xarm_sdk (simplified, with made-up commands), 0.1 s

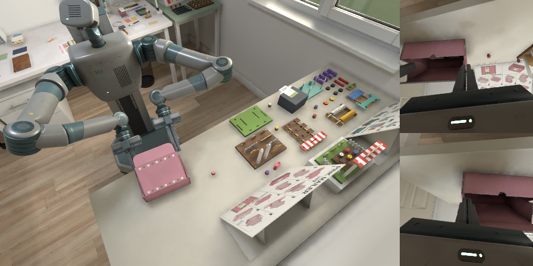R 625 -86 84, 83 -7 -56, 13 99 7, 2. L 613 118 112, 79 -8 -60, 4 100 -7, 4. Base. Camera 1155 -1 941, -55 25 -80, 48 88 -6
right.set_servo_cartesian([625.2, -85.9, 84.2, 173.3, 55.8, 167.1])
right.set_gripper_position(12)
left.set_servo_cartesian([613.3, 118.3, 112.5, -173.7, 52.7, -177.5])
left.set_gripper_position(26)
base.move(0.0, 0.0, 0.0)

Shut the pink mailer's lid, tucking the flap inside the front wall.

right.set_servo_cartesian([625.0, -84.8, 84.0, 173.1, 55.8, 167.0])
right.set_gripper_position(0)
left.set_servo_cartesian([626.1, 138.5, 143.9, -174.1, 44.4, -180.3])
left.set_gripper_position(0)
base.move(0.2, 0.1, 0.0)
